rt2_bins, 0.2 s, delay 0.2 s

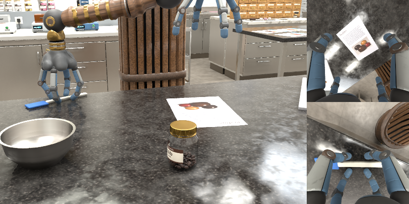R 378 -499 918, 0 0 -100, 36 93 0, 62, tips 0 -41 179, 41 0 179, 0 41 179, -41 0 179. L 645 -24 1180, 0 0 -100, 0 -100 0, 195, tips 0 110 179, 110 0 179, 0 -110 179, -110 0 179. Camera 1628 -486 1291, -91 26 -32, 27 96 -1

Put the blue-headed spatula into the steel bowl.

0 128 128 128 128 128 128 194 128 131 128 125 128 128 128 125 128 131 128 128 128 128 128 128 128 128 0 128 128 128 128 128 128 128 128 128 128 128 128
